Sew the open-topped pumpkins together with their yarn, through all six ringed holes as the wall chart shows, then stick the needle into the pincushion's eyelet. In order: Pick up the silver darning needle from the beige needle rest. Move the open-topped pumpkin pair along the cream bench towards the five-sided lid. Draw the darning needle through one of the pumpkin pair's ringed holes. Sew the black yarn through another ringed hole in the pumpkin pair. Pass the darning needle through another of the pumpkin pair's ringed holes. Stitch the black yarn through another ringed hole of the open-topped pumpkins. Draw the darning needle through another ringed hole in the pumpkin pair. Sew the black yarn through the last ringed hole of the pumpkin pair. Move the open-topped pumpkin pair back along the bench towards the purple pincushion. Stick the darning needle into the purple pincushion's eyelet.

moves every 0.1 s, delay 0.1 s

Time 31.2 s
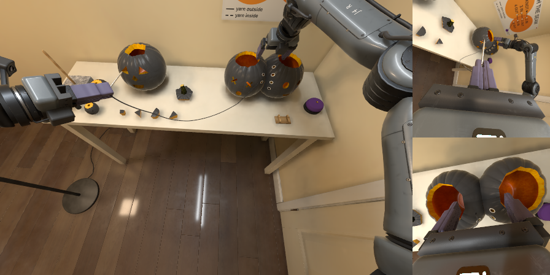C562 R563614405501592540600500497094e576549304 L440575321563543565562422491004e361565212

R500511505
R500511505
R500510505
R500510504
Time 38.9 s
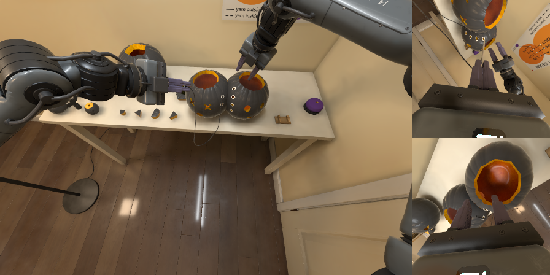C562 R534608375481596522569529433029e589541298 L489588340571556543509432573004e389566258

R518501500492521514500 L555508526483493489500
R513506500493516511500 L551510526484493490500
R508509500496510507500 L546512525486494491500
R504509500498505503500 L533516521490496494500
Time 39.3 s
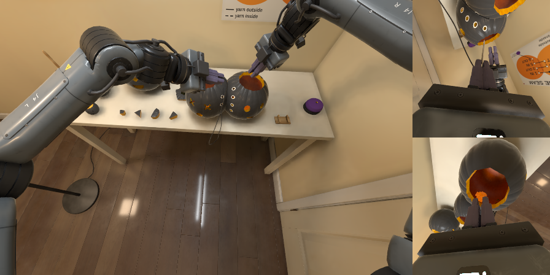C562 R540610375470594518544531416008e597546297 L513593351576554536492453588004e410569271

R501507500 L521520517495497497500e524506510
L510518513
L504513509500500499500
L500507505
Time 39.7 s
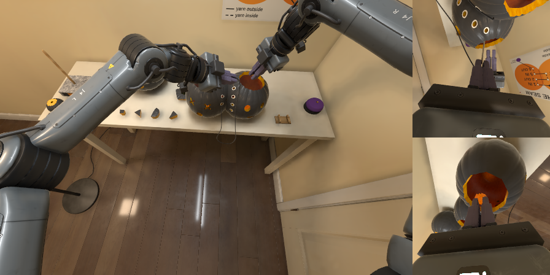C562 R541611375469593518543531415008e597547297 L519600357577554535489457590004e418572275

L500502501
hold
hold
hold
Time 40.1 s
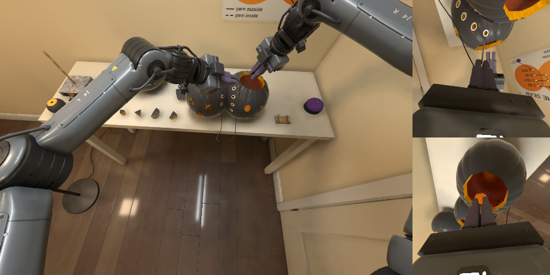C562 R541611375469593518543531415008e597547297 L519601357577554535489457590004e418572275

R500502500 L500501501
R500504500499500501500 L500503502
R500506500498499502500 L501506503500499500500
R499508500498499501500 L502507504
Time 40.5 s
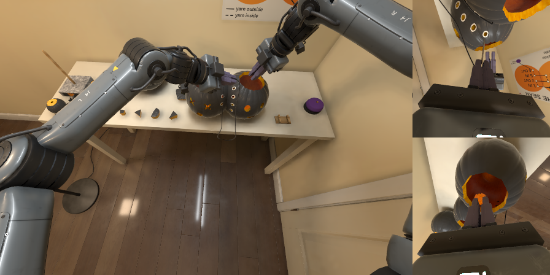C562 R541613375468593517543530415008e597548297 L519602358577554536488457590004e419573275

R499510499497499501500 L502507504
R499511499497498502500 L501507504
R500511499497498502500 L501507504
R499510499497499502500 L501507503
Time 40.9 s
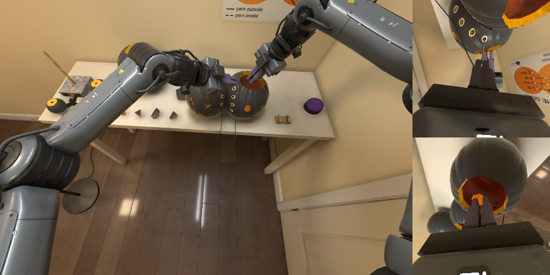C562 R540618374465593512545527415008e596551299 L520605360576554536488457590004e421574275

R499510499497499501500 L502508503
R499510500497499501500 L501508504
R498510500497499501500 L501509505
R498510501497499500500 L502510505
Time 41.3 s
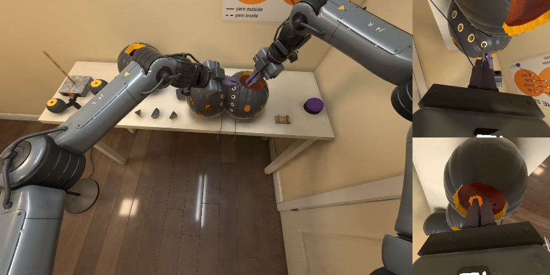C562 R539622374463593507545524414008e593553300 L521609362576554536488457590004e423576276

R498509501497499499500 L503512505
R497508502497499499500 L503513506
R496508502497499499500 L503513507
R496508502497499499500 L503513507
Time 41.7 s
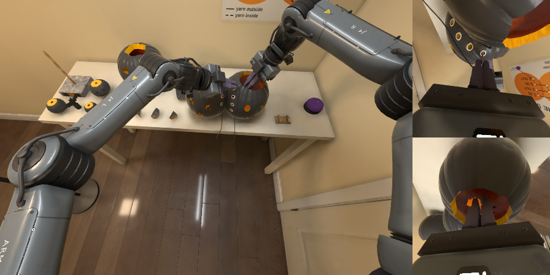C562 R538626375465594502547519414008e586554303 L522615364576554536488457590004e426578276

R497507501497500499500 L503511506
R498505501498500499500 L502508504
L501504502
hold
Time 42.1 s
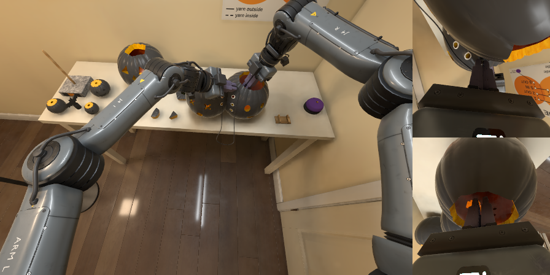C562 R537628375466594499548516414008e582555304 L523618366576554536488457590004e429579277

hold
hold
R499502501499499500500
R497505501498499499500
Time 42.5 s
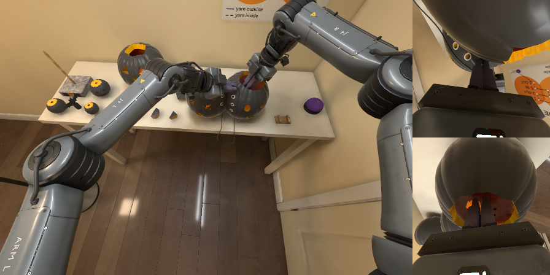C562 R537629376466594498548515414008e580555305 L523618366576554536488457590004e429579277

R494508501497499500500
R493510501497498501500
R492508500498498504500
R490505499500498508500
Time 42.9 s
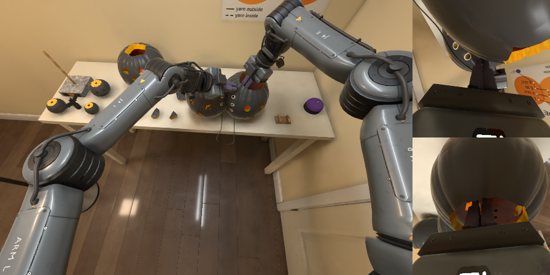C562 R534632376464593493550513414008e574558306 L523618366576554536488457590004e429579277

R490503498502498510500
R489502497503498510500
R489501496503498510500
R490501497502499510500
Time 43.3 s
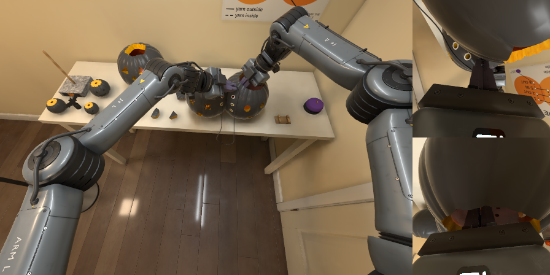C562 R529633374450587495550524417008e583562305 L523618366576554536488457590004e429579277

R492500498502499508500
R494500498501499506500
hold
R499501500500500501500
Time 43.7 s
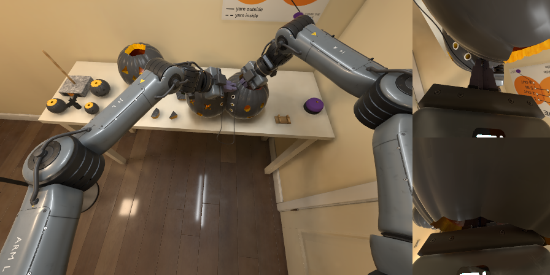C562 R527634374443582496549529418008e588564304 L523618366576554536488457590004e429579277

hold
R500500500500500501492
hold
hold
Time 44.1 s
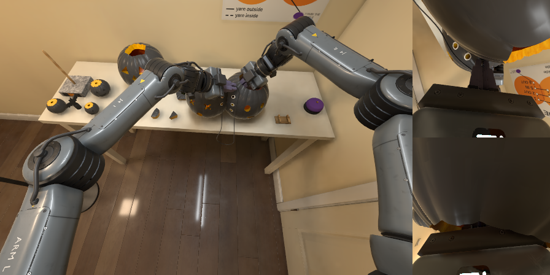C562 R527634374442581496548530418008e588565304 L523618366576554536488457590004e429579277

hold
hold
hold
hold
hold
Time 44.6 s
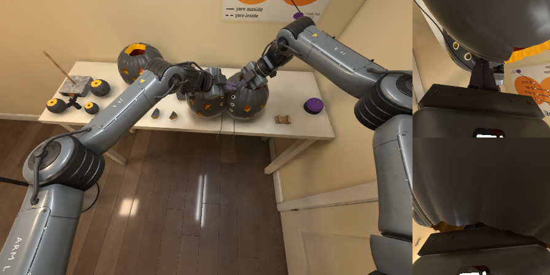C562 R526634374442581496548530418002e588565304 L523618366577554536488458590004e429579277

L500500500500500500510
L500500500500500500508
hold
hold
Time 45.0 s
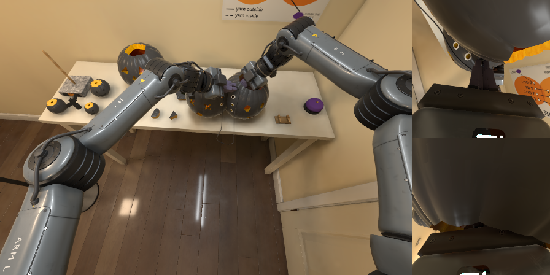C562 R526634374442581496548530418002e588565304 L523618366577554535488458590004e429579277

hold
hold
L500500500
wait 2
R500500501501500499500
R501501501502500499500
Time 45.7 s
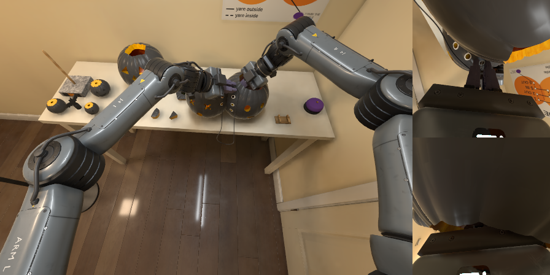C562 R527634374442582496548530418002e588565304 L523618366577554536488458590012e429579277

R501502503503500499500
R503503504505501498500
R504505504505502497500
R505504505505502496500
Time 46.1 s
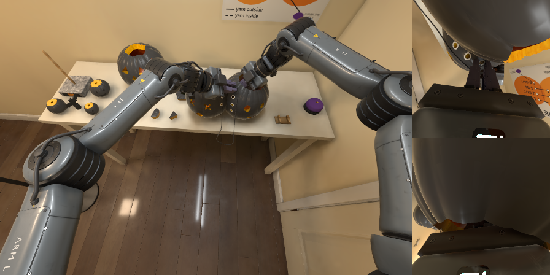C562 R527634375445583501549533419002e591565303 L523618366577554536488458590012e429579277

R505504505505502496500
R505504504504503495500
R506504503503503494500
R506503503502503494500 L500499500
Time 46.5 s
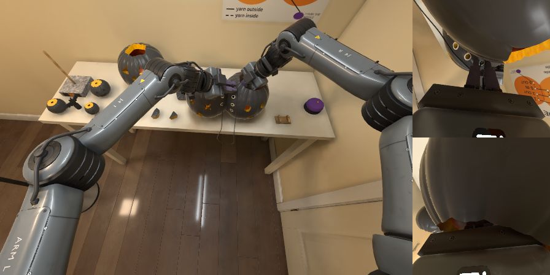C562 R529636377451587508549535420002e592565303 L523618366577554536488458590012e429579277

R506502503502503494500 L499497499
R506502502501502495500 L499495497
R504502501501501496500 L499493496
R503501501501501497500e499496500 L498491495
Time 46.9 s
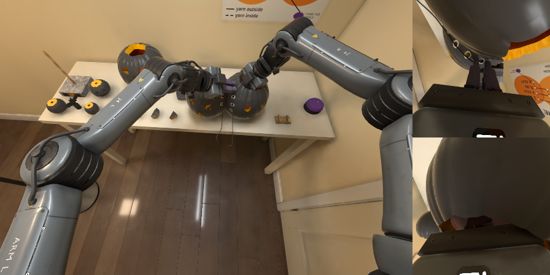C562 R531637379459591511549532419002e591563303 L522617365577554536488457590012e428579277

R502500500500501499500e500496500 L499493496
Re502497499 L499496498
hold
L500499499
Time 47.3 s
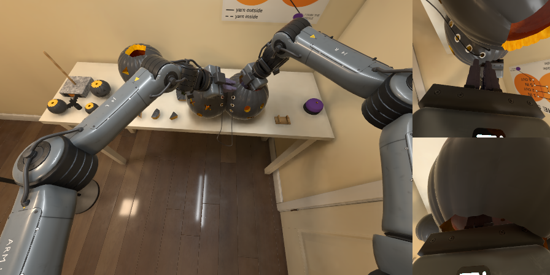C562 R532637379461591512549532419002e590562303 L522615364577554536488458590012e426578276

R500500500
hold
hold
R502500500501500499500 L501501498503498501504
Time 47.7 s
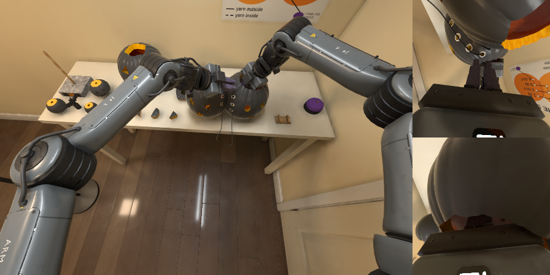C562 R532637379461591512549532419002e590562303 L522614364577554536488458590012e426578276

R504500501502500496500 L501500496507497502500
R505500502503497493500 L501499494512495504500
R506498503506492491500 L502497493516493506500
R506496503509486489500 L503496491518492506500e481504493
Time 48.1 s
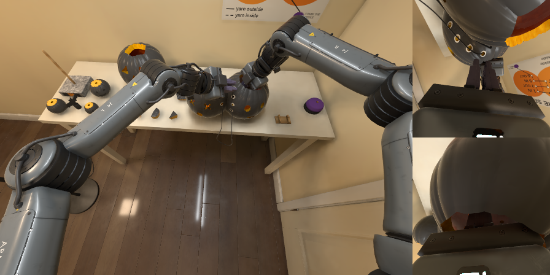C562 R533637379467593514554531422002e589560303 L522613362571551548485445582015e420580274

R505495503510481487500 L503496490519492506500e484504494
R505495503510479487500 L502497489520491506500e488506495
R505495503510479487500 L502496489520491506500e493504497
R505495502511479488500 L503495489520491506500
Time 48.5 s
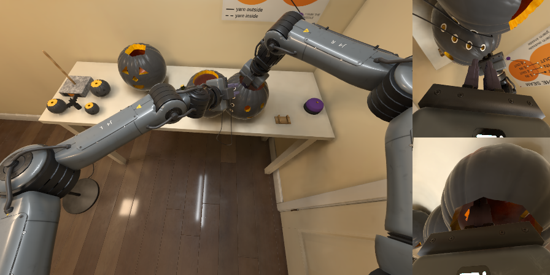C562 R536635381480596521579528446002e586554303 L523612357559540570482422560016e415582272

R505494503511478488500 L502494489520491506500
R506494503511478488500 L502495488520491506500
R505493503511479488500 L503494488520491506500
R505492502513479491500 L503494488520492506500e517485507
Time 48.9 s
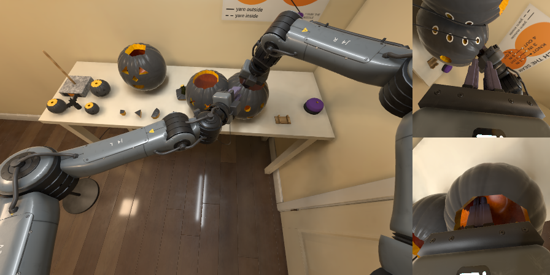C562 R538632382489594533596518479002e588549301 L524609352545521587484406531016e416583273

R504490501515479495500 L503495488519492506500e526476509
R504489500516480500500 L502495490516492505500
R503487498517480503500e546511481 L502496493512494504500
R501484497518480504500e546515479 L501497497508497502500
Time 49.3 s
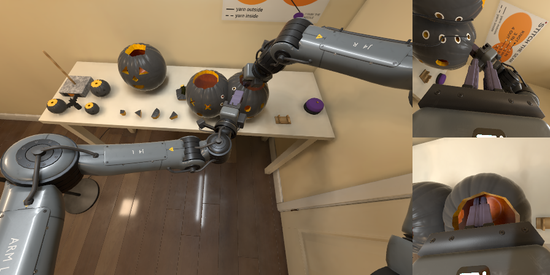C562 R539627383482585549598513513002e603549295 L525607347534501594491401505016e428573277

R499483498517481504500 L501498499504499501500
R497483498514481502500
R495482499510482500500
R493481501507483497500 L501500502
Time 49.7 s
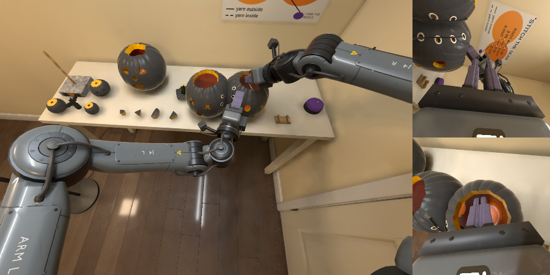C562 R538620382463572559589509544002e615553288 L525607347533497595493400499016e430571277

R491481502506483494500 L502500506
R490482501505483493500 L504500512
R489483500504484492500 L506499517
R487485497502482491500 L507499520
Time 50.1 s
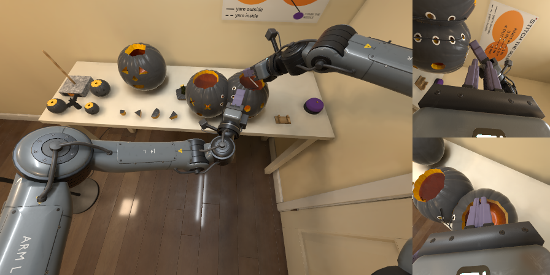C562 R535613382455570556577499563002e614550287 L526607349533497595493400499016e431573277

R485488494500480489500 L507499522
R483491490498478487500 L507500522
R481493487497477486500 L507500521
R484495487497480488500 L506500516
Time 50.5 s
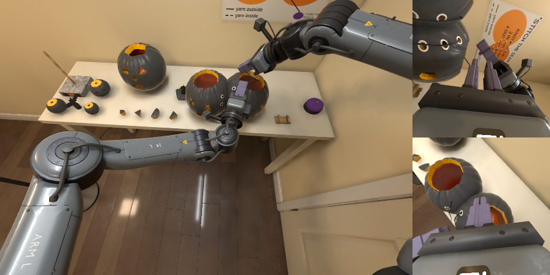C562 R527607379453579540549486586002e603541291 L530606360532497595493400499016e435578278

R489497490498486491500e480491507 L503499511
R494499495499493495500 L502500505
R498500499499498498500 L501500501
hold
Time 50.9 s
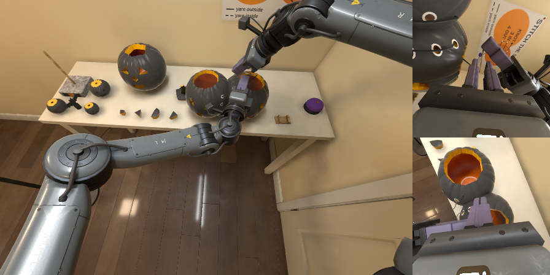C562 R523606375456585530531484594002e598539293 L531606364532497595493400499016e436579278

hold
hold
L501500502
L502499505
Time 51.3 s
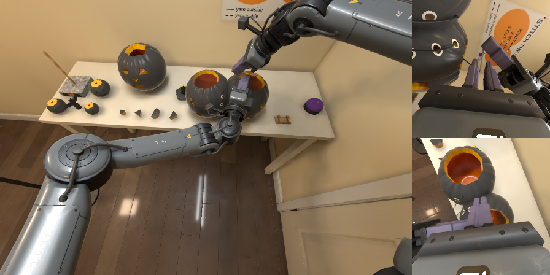C562 R523606375456585529531484594002e597539293 L531606364533497594493400499016e436579278

L503499509499500499500
L503499511499500498500
L503499512
L504499511
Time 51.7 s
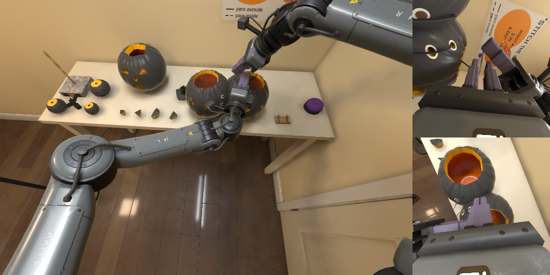C562 R523606375456585529531484594002e597539293 L532606369533497595491400500016e439581278

L503499510
L502500507
L501500504
L501500503
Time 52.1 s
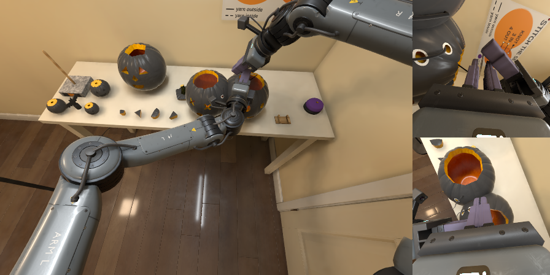C562 R523606375456585529531484594002e597539293 L534606372532497595491400500016e441582278

hold
hold
L500500500500500500484
hold
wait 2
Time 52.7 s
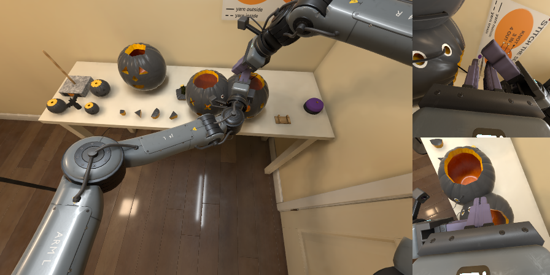C562 R523606375456585529531484594002e597539293 L534606373532497595491400500016e442582278

hold
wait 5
R500500500500500500518
hold
hold
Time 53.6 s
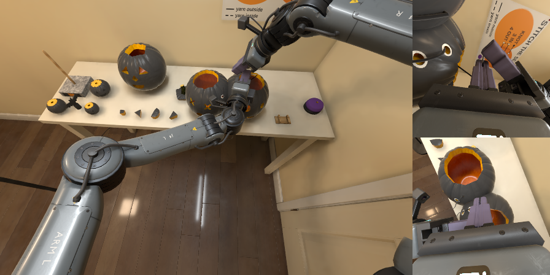C562 R523606375456585529531484594002e598539293 L534606373532497595491400500002e442582278

hold
hold
hold
hold
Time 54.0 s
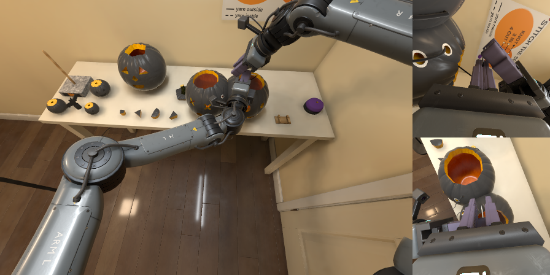C562 R523606375456585529531484594020e598539293 L534606373532497595491400500002e442582278

hold
R501499499
R502497498
R504493497499501500500
R507489496498504501500 L499500500
R508488496495512503500
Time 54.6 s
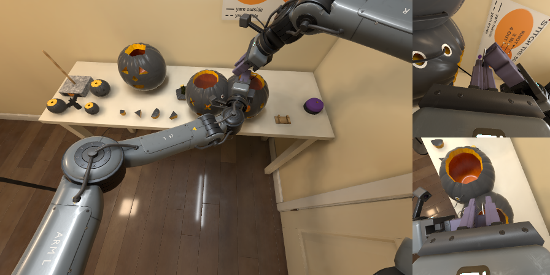C562 R524604374457585529533485593020e598538293 L534606373532497595491400500002e442582278

R508490496490522506500 L501500500500500501500
R509494496486532508500 L500500500501500504500
R510496497483540510500 L500500500503500507500e502492501
R509497497481543511500 L500501500504499511500
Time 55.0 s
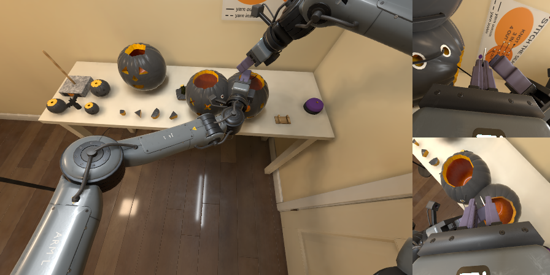C562 R529600372460586531573509568020e602539291 L534606373533497594497400498002e442580278

R509498496480544511500 L500500500505499515500
R509498496480544511500e499500501 L499501500505499517500
R509497496480544511500 L499501500506500517500
R509497496481544511500 L500501500506500517500
